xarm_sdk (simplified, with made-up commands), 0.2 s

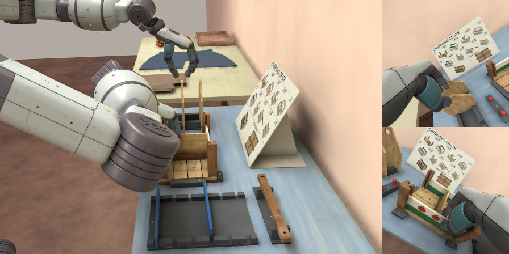R 615 96 82, 5 0 -100, 97 -23 5, 2, tips 22 47 153, 29 69 154, 6 69 154. L 774 412 208, 6 -1 -100, -96 26 -6, 22, tips 22 -37 153, 29 -79 155, 5 -79 154. Base. Camera 353 -1053 623, 27 88 -38, 95 -30 -3
right.set_servo_cartesian([615.5, 96.3, 82.1, 177.1, -0.6, 76.6])
right.set_gripper_position(12)
right.move_thumb(21.9, 46.7, 152.8)
right.move_index(29.3, 68.8, 154.3)
right.move_middle(5.8, 68.7, 154.2)
left.set_servo_cartesian([773.5, 412.4, 207.7, -176.4, 0.1, -105.3])
left.set_gripper_position(156)
left.move_thumb(21.6, -36.7, 152.9)
left.move_index(29.5, -78.7, 154.7)
left.move_middle(5.3, -79.3, 154.1)
base.move(0.0, 0.0, 0.0)

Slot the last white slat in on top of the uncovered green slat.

right.set_servo_cartesian([615.5, 96.3, 83.1, 177.1, -0.6, 76.6])
right.set_gripper_position(13)
right.move_thumb(21.9, 45.7, 152.9)
right.move_index(29.3, 69.8, 154.3)
right.move_middle(5.8, 69.7, 154.2)
left.set_servo_cartesian([773.7, 412.5, 207.5, -176.4, 0.1, -105.3])
left.move_thumb(21.7, -37.1, 152.9)
left.move_index(29.5, -78.5, 154.7)
left.move_middle(5.4, -78.6, 154.1)
base.move(0.1, 0.0, 0.0)
